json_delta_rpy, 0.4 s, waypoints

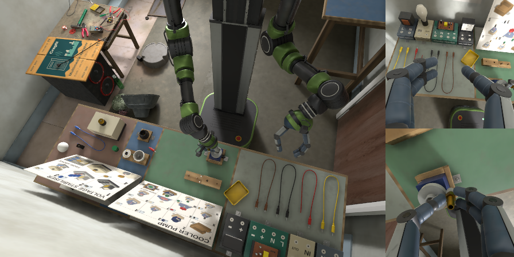R 484 20 896, 0 0 -100, -22 -98 0, 13, tips 0 -14 144, 12 14 146, -12 17 146. L 477 330 1116, 71 0 -71, 0 -100 0, 39, tips 0 29 146, 12 -28 147, -12 -28 146. Base. Camera 784 157 1912, -34 -22 -91, -30 95 -12

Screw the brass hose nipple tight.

{"right": {"position": {"x": 0.0, "y": -0.3, "z": 9.6}, "rotation": {"roll": 0.0, "pitch": 0.0, "yaw": 3.0}, "grip": 0.13, "thumb": {"thumb_x": 0.0, "thumb_y": -3.0, "thumb_z": 0.0}, "index": {"index_x": 0.0, "index_y": 1.2, "index_z": -0.2}, "middle": {"middle_x": 0.0, "middle_y": 0.7, "middle_z": 0.3}}, "left": {"position": {"x": -0.3, "y": 0.1, "z": 0.1}, "grip": 0.32, "thumb": {"thumb_x": 0.0, "thumb_y": 0.5, "thumb_z": 0.4}, "index": {"index_x": 0.0, "index_y": -0.3, "index_z": 0.1}, "middle": {"middle_x": 0.0, "middle_y": -0.7, "middle_z": 0.3}}, "base": {"forward": -0.1, "left": 0.1, "turn_left": 0.0}}
